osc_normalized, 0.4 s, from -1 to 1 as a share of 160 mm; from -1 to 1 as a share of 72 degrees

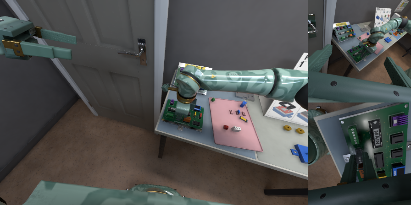R 446 -82 57, -1 -1 -100, 98 -21 -1, 14. L 418 247 373, 38 -85 -37, -87 -46 16, 110. Base. Camera 153 8 514, 61 6 -79, 10 -100 0

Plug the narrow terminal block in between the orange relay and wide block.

[0.000, -0.003, -0.019, 0.000, 0.000, 0.000, 1.00, 0.000, 0.000, 0.000, 0.000, 0.000, 0.000, -1.00, 0.000, 0.000, 0.000]
